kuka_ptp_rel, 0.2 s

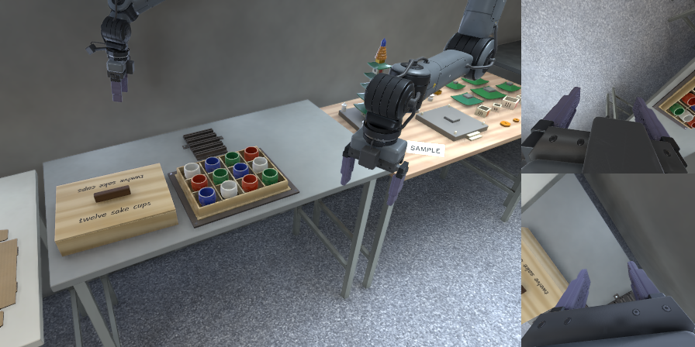R joints 18 47 3 39 -54 -41 -104, 412 -687 222, 11 -13 -99, -75 -66 0, 66. L joints -3 1 -8 101 7 -98 2, 414 206 268, 0 0 -100, 0 -100 0, 94. Torso joints 753. Base. Camera 1029 407 770, -62 -50 -61, -62 78 0

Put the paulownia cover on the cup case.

R: PTP_REL {A1 -0.02, A2 -0.05, A3 0.00, A4 0.05, A5 0.00, A6 -0.01, A7 0.04}
L: PTP_REL {A1 0.02, A2 0.02, A3 0.05, A4 0.00, A5 -0.01, A6 -0.02, A7 -0.04}
SET_base({forward 5.4, left 8.6, turn_left 2.69})
